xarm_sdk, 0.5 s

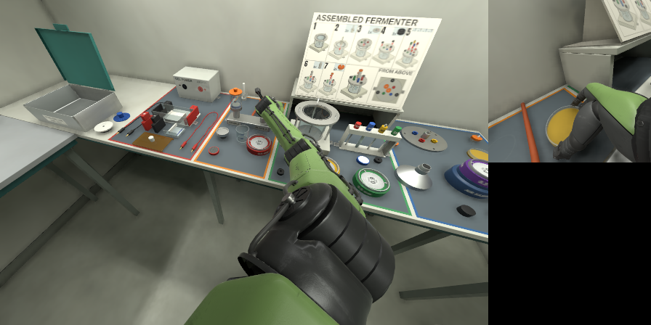R 513 -750 19, 60 -34 -73, -47 -88 2, 57, tips 15 -3 124, 15 94 126, 6 44 66, -10 41 58. Base. Camera 101 -60 517, 43 -50 -75, -76 -65 0
arm.set_servo_cartesian([513.0, -750.1, 18.8, 178.7, -43.5, -27.4])
arm.set_gripper_position(502)
arm.move_thumb(15.2, -2.9, 124.5)
arm.move_index(14.7, 93.8, 126.1)
arm.move_middle(6.3, 43.8, 66.0)
arm.move_ring(-10.4, 41.5, 58.2)
base.move(0.0, 0.0, 0.0)

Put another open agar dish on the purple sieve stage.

arm.set_servo_cartesian([512.9, -749.7, 41.5, 178.7, -43.5, -28.9])
arm.set_gripper_position(373)
arm.move_thumb(15.2, 8.3, 125.7)
arm.move_index(15.1, 83.3, 127.1)
arm.move_middle(6.3, 44.8, 62.9)
arm.move_ring(-10.4, 42.6, 56.3)
